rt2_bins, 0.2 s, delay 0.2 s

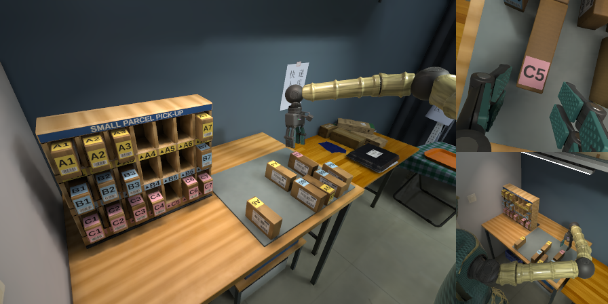R 704 -542 144, -25 8 -96, 32 95 0, 59. Base. Camera 393 433 649, 51 -69 -51, -79 -61 4

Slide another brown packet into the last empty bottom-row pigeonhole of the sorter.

0 127 128 112 128 128 128 120 128 128 128
